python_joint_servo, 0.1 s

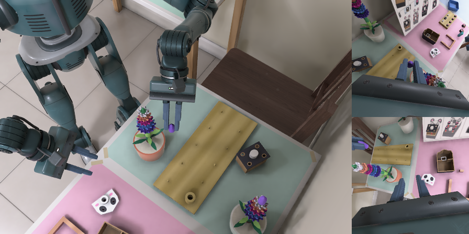R joints 54 28 -24 98 -114 97 5, 549 -142 226, 34 51 -79, 63 -75 -21, 30. L joints 70 30 -50 95 -116 83 13, 582 83 241, 48 -40 -78, -64 -77 0, 16. Torso joints 424. Camera 942 -131 1041, -41 26 -88, 56 83 -2
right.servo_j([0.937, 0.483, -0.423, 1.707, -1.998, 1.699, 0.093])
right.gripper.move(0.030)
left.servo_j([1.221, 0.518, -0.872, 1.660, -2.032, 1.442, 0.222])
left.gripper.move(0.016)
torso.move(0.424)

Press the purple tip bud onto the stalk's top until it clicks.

left.servo_j([1.268, 0.516, -0.855, 1.786, -2.000, 1.542, 0.345])
left.gripper.move(0.000)
